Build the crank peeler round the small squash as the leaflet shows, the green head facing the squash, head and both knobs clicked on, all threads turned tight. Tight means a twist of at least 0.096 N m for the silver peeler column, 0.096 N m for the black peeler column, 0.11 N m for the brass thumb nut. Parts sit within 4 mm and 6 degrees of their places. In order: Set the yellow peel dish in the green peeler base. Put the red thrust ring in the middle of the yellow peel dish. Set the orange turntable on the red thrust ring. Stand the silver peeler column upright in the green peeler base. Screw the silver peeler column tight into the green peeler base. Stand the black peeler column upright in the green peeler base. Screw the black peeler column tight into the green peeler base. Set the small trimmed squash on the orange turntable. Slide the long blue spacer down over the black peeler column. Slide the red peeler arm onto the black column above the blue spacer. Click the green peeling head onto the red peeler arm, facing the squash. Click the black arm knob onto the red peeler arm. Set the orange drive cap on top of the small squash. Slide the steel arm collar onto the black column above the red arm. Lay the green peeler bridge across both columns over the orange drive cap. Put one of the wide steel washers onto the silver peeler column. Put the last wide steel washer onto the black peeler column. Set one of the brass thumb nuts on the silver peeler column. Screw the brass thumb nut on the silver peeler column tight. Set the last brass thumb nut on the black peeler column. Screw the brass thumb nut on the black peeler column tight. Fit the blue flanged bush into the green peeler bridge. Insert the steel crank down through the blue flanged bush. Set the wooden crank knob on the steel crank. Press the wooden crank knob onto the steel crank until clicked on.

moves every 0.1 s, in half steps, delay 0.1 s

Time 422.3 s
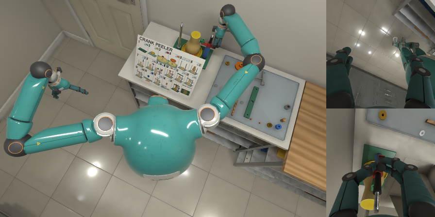C573 R578739432503600499489499401011t500485645i512513646m488513646e601684362 L379716334500600500600500510126t500575645i512426647m488426647e359679266

R500506500
R500508500
R500508500t500522490i500478490m500486494
R500510500t500524488i500476488m500484493
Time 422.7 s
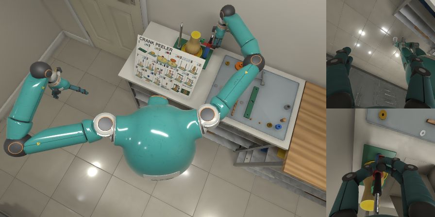C573 R578740432503600499488499401011t500485645i512513646m488513646e601684362 L379716334500600500600500510126t500575645i512426647m488426647e359679266

R500514500t500527486i500474487m500481492
R500514500500500500500t500528485i500473486m500481491
R500516500
R500518500
